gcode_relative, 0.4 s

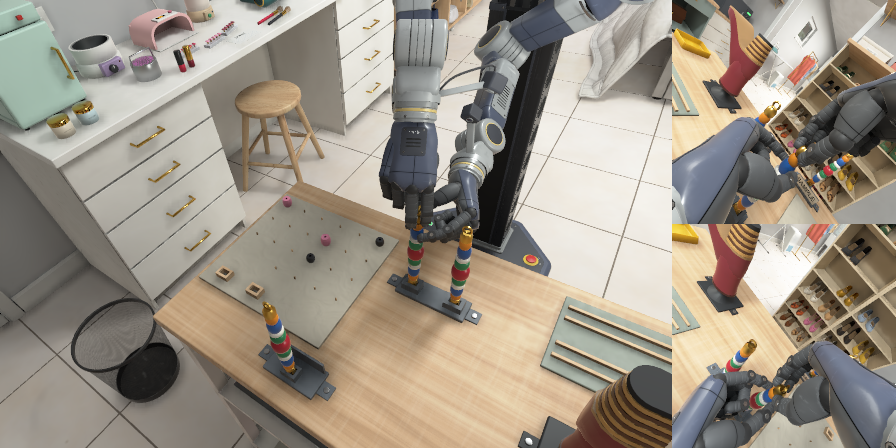R 559 48 194, 0 0 -100, 93 37 0, 8, tips 14 35 124, 24 58 125, 6 58 125, -10 41 57, -22 41 51. L 556 48 155, 85 -50 -17, -51 -86 0, 5, tips 16 -34 124, 15 -63 125, 7 -45 63, -10 -43 56, -22 -42 51. Base. Camera 992 237 652, -55 -45 -71, -55 83 -9

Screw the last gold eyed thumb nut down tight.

T1 G91 G1 X0.1 Y0.3 Z0.3 A0.4 B-0.1 C-43.7 S0.0
T1 M100 (thumb) 1.1 -0.1 0.1
T1 M100 (ring) -0.1 1.1 -1.1
T2 G91 G1 X0.0 Y0.0 Z0.0 A0.0 B0.0 C0.0 S0.0
